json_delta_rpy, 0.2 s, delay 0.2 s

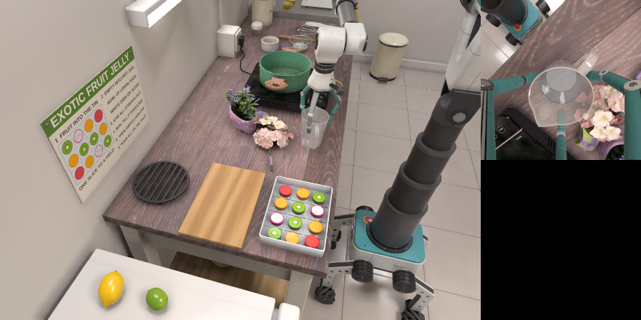R 410 45 88, 0 -1 -100, 94 33 0, 81, tips 0 -46 199, 41 24 200, -40 24 199. Base. Camera 384 1014 808, 21 -69 -69, -96 -29 0

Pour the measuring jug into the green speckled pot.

{"arm": {"position": {"x": 1.6, "y": -2.9, "z": 23.6}, "grip": 0.38}}
